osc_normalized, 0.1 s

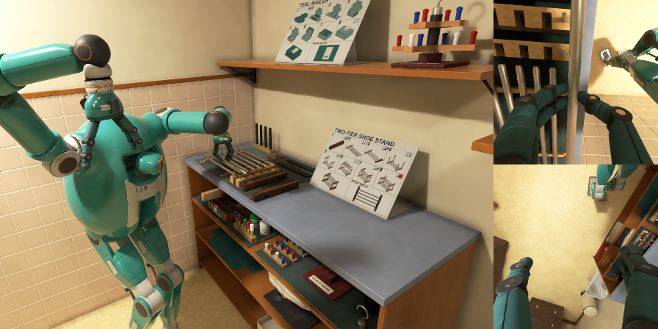R 400 -307 1253, 1 0 -100, -1 100 0, 126, tips 0 -75 146, 12 74 147, -12 74 147. L 201 433 957, 1 0 -100, -46 -89 0, 11, tips 0 10 145, 12 -17 146, -12 -17 146. Base. Camera 1052 -764 1485, -48 80 -36, 87 50 -4

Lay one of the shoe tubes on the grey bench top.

[0.000, 0.000, 0.000, 0.000, 0.000, 0.000, -1.00, 0.000, 0.000, 0.000, 0.000, 0.000, 0.000, 0.000, 0.000, 0.000, 0.000, 0.000, 0.000, 0.000, 0.000, 0.000, 1.00, 0.000, 0.000, 0.000, 0.000, 0.000, 0.000, 0.000, 0.000, 0.000, 0.154, -0.047, 0.000]
